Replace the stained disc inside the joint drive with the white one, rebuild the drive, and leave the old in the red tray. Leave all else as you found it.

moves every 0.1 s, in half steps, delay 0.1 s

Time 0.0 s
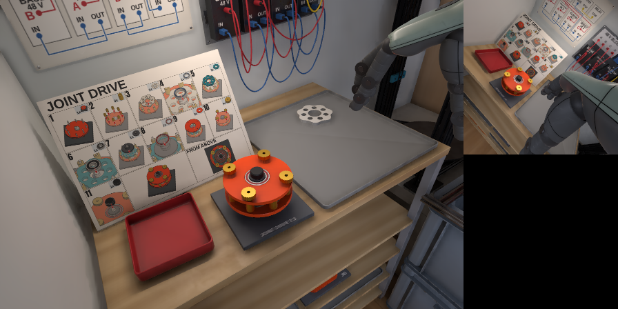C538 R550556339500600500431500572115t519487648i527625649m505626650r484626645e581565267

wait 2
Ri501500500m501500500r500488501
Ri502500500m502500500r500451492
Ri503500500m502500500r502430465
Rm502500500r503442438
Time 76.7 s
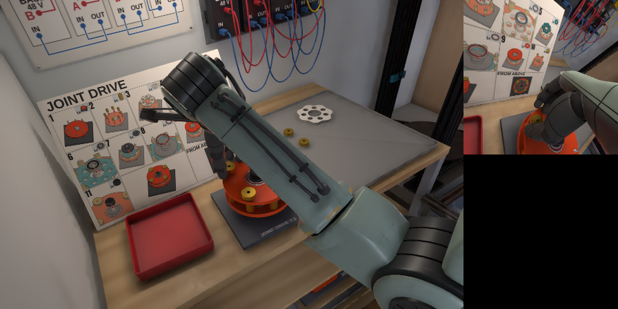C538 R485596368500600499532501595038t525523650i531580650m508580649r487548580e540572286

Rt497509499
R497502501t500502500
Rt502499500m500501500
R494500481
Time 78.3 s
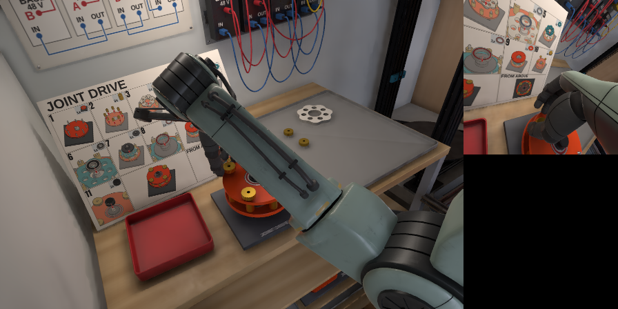C538 R482596369500600499532501595033t526528649i531580650m508579649r487548580e537571287

R519500449t492511498
R484500446t498505499
R457502477t501500500
R437502504
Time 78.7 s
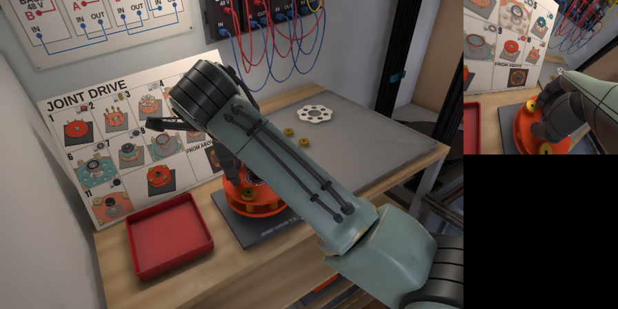C538 R487595360500600500533500595031t518533648i531585651m508580650r487548580e543574281

R430502515i500488498
R447500527i499486497
R486502548i500494498m501487497
R525500551i500501500m500491498
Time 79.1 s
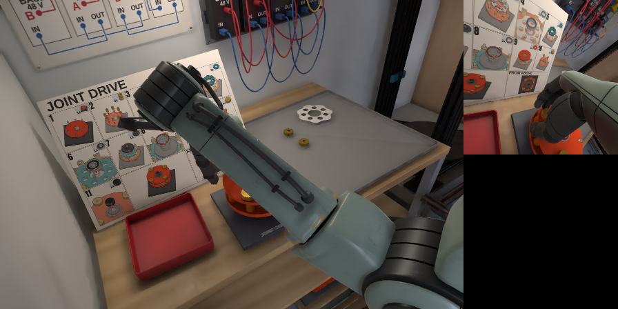C538 R476596364500600500533500595032t519532648i530579650m508587651r487548580e534570287

R547498524m500498500
R553500494m500501500
R551500486
R542502474t493507499m500502500
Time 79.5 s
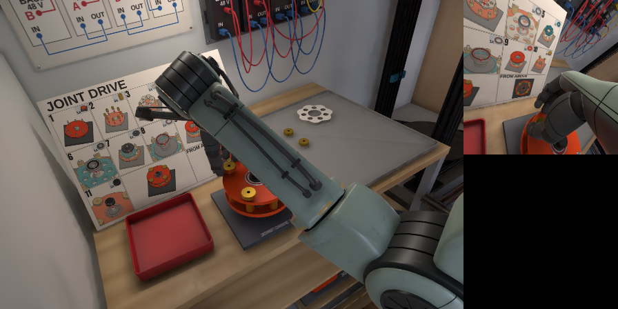C538 R483595369499600499532501595035t525525650i530580650m508579649r487548580e538571287

R515502450t495511499
R482500446t499504499
R457500477t501500500
R439500505
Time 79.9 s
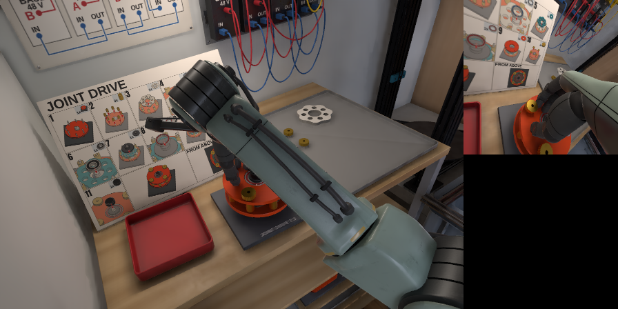C538 R487595360500600500532500595031t518533649i530585650m508581649r487548580e543574281

R432502515i500487498
R449502525i499486498m501495499
R489502547i500496500m500487498
R527500551i500501500m500491498
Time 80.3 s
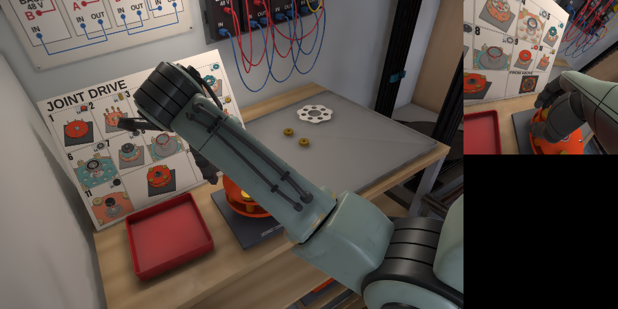C538 R476596364500600500532500595032t519532649i531579649m509586651r487548580e534570287

R545496523i500503501m500498500
R551498494m500501500
R551500486
R534502486t494508499
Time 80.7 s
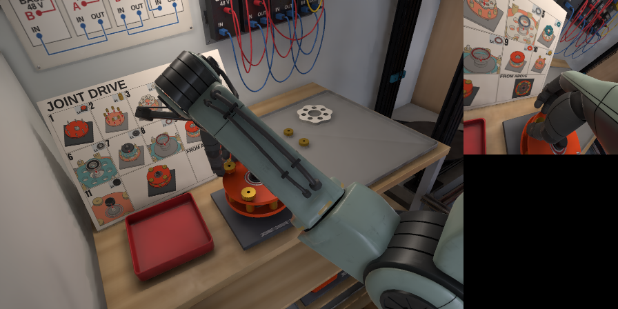C538 R483595369499600499532501595036t524525650i531580650m508579649r487548580e538571287

R492502485t496511498m500501500
R465500484t499507499
R472500490t500505499
hold
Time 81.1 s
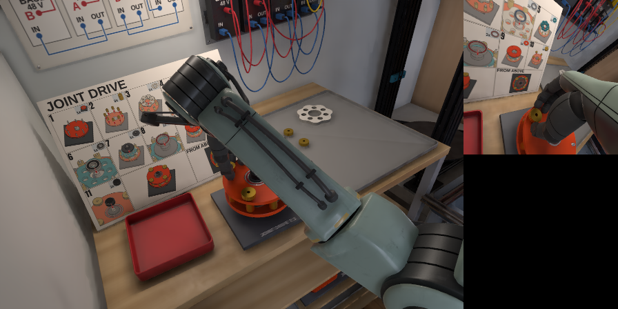C538 R484596365500600500532501595029t517533648i531581650m508580650r487548580e539572285

Rt501498500
Rt501501501i500496500m500497501
Rt501503501i500494500m500496501
Ri500494500m500495500
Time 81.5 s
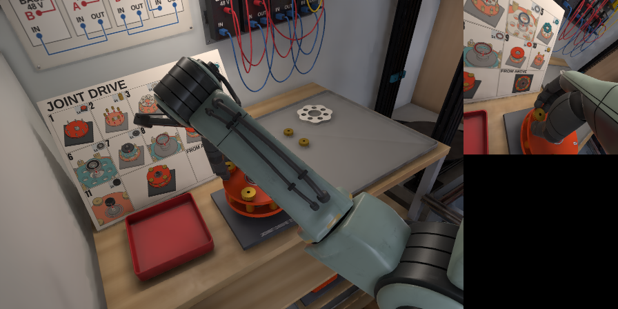C538 R482595365500600500532500595027t518534648i531580650m508580650r487548580e538572285

Rt501500500i500493500m500494500
Rt501506499i500496499m500497499
Rt502519494i499492496m499492496r500500497
Rt504531489i498487495m499487494r500500496
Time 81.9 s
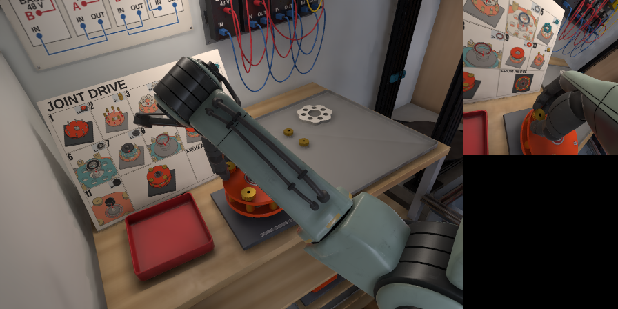C538 R482595365500600500532500595021t519535649i531574651m508576651r487548580e538572285

Rt504534487i497484494m499485493
R500498500500498500500r500500497
R500496500500494500500r500500497
R500496500500486500500i497483494r500500497
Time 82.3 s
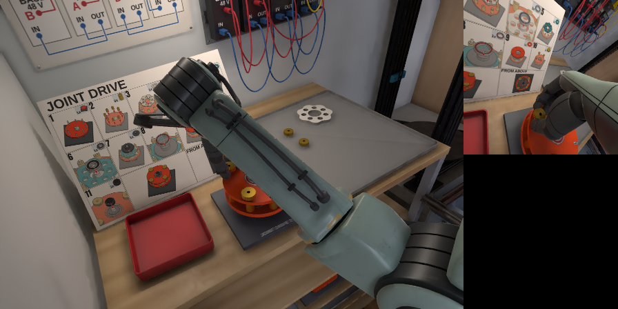C538 R482596365500600499532501595017t519538648i531574650m508575650r487549575e539572285

R500496500500474500500r500501497
R500494500500464500500r500501497
R500494500501462503500
R500494500501462503500t500532487r500501497
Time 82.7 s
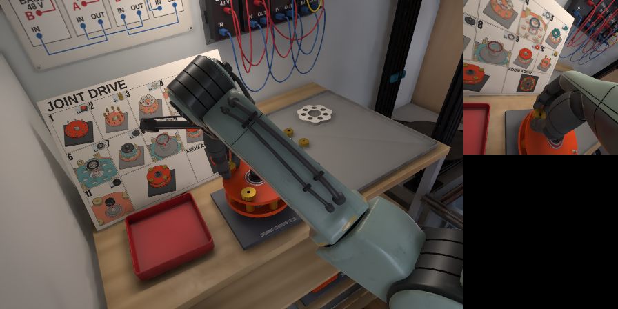C538 R483596365501600499514501599017t522538649i531575650m507574650r487549571e542573283

R498494499500462500500
R500498500500462500500
R500496500500462500500r500501499
R502494501500464500500
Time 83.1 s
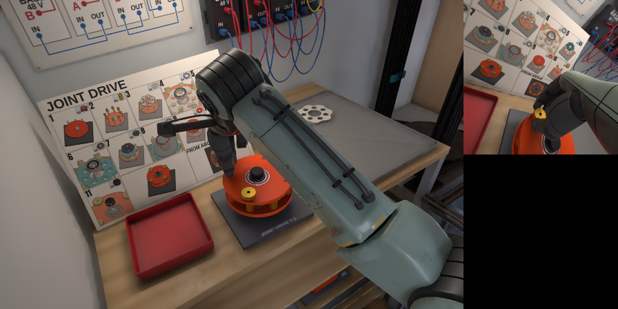C538 R482594365500600500485500599017t520539648i531575650m507575650r487550568e547574282

R502490501499468502500
R501490498499478502500
R500494500500490500500t501531488
R500498500
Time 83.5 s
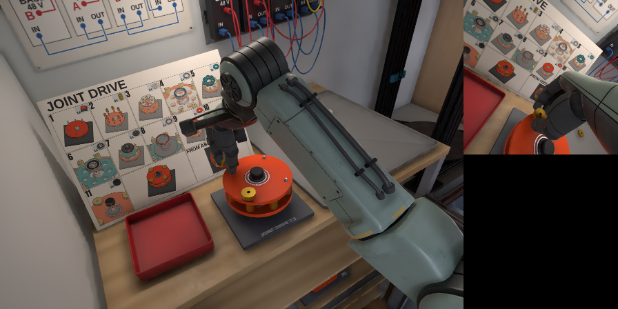C538 R482593365500600500462500592017t519539648i531575650m507575650r487551568e549575282

hold
hold
R500492500t503528489i498485495m500486494
R503484505t503524491i498487495m500488495
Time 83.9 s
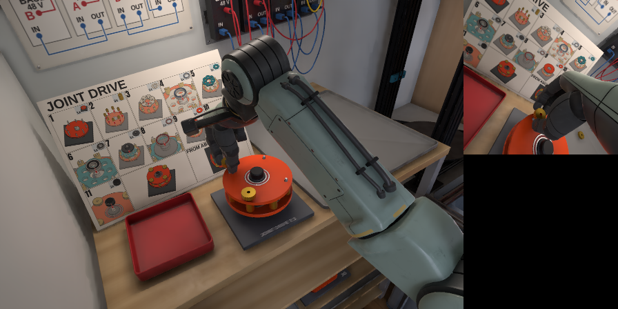C538 R482592365500600500461501592017t517539648i531574650m508576650r487551568e549574282

R514482528t503521493i498488496m500489496
R528484554t503519494i497490497m500490496
R540490577t503518494i498491497
R544496589
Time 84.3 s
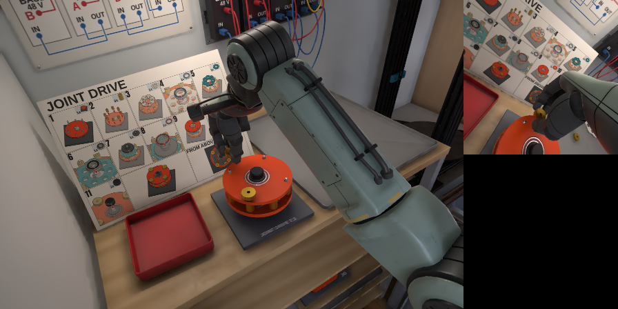C538 R485589371500600500461501592018t517538648i531574650m508576650r487551568e547574286

R547504592t502517495m500491497
R548512590t502516495i498491497
R545526587i498492498
R542540584m499492497
